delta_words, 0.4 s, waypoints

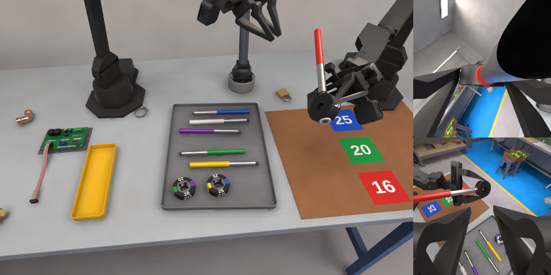R 122 261 504, 57 63 -52, -56 -16 -82, 33. L 231 369 408, -66 -4 -75, -48 79 38, 59. Camera 647, -2 75 67, 100 2 0

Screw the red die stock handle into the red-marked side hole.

R left 31 up 34 away 28 tipaway 0 open 1 L right 0 tipnear 4 tipright 5 close 10
